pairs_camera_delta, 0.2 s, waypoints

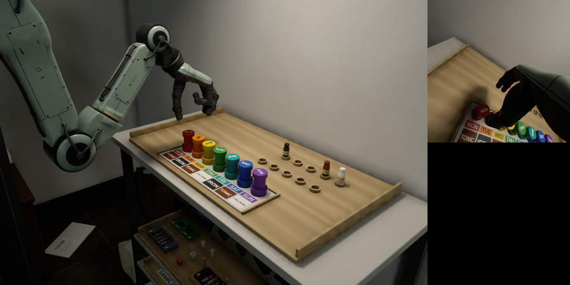R -61 -93 1097, 0 91 42, 85 -22 48, 74, tips 19 9 149, 30 102 150, 8 102 150, -13 49 79. Base. Camera 528, 0 -91 -43

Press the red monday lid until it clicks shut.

position x=-9 y=+20 z=+5 rotation rx=+0.0 ry=-2.7 rz=-1.3 grip=-18 thumb thumb_x=+0 thumb_y=+10 thumb_z=+0 index index_x=+0 index_y=-10 index_z=+0 middle middle_x=+0 middle_y=-10 middle_z=+0 ring ring_x=+0 ring_y=+0 ring_z=+0 | base forward=+0 left=+0 turn_left=+0.0
